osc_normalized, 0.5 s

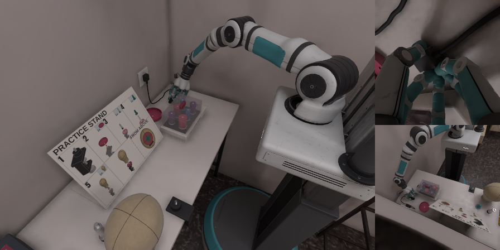R 685 -255 17, 21 38 -90, -98 7 -20, 25, tips 0 -39 155, 5 0 141, 7 10 145, -4 9 144, -6 -1 142. Base. Camera 204 607 772, 30 -65 -70, -90 -44 3

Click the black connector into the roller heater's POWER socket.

[-0.006, -0.051, 0.145, -0.417, -0.053, 0.283, 0.87, 0.000, 0.000, 0.000, 0.000, 0.000, 0.000, 0.000, 0.000, 0.000, 0.000, 0.000, 0.000, 0.000, 0.000, 0.000, 0.000, 0.000, 0.000]
